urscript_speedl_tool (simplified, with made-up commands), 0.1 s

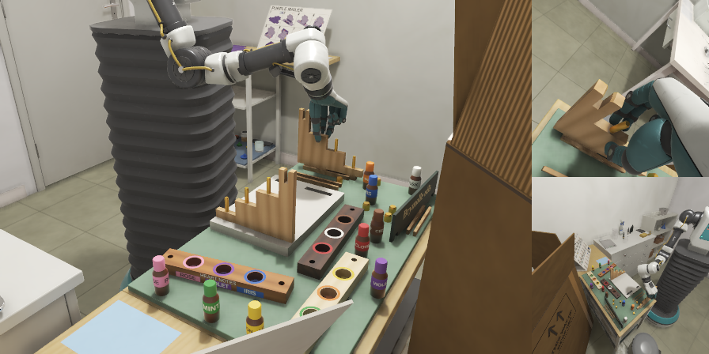R 140 398 1070, 0 100 -1, 53 1 85, 20, tips 15 29 124, 24 64 125, 6 65 125, -10 40 66, -22 39 60. Base. Camera 513, 0 43 90, 100 0 0

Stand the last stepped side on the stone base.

speedl(in_tool([0.001, 0.001, 0.010, 0.00, 0.00, 0.00]), a=5)
rq_move(219)
set_thumb([0.001, 0.016, 0.000])
set_index([0.001, -0.020, 0.001])
set_middle([0.000, -0.017, 0.001])
set_ring([0.000, 0.000, 0.000])
set_little([0.000, 0.000, 0.000])
set_base([0.000, 0.000, 0.00])
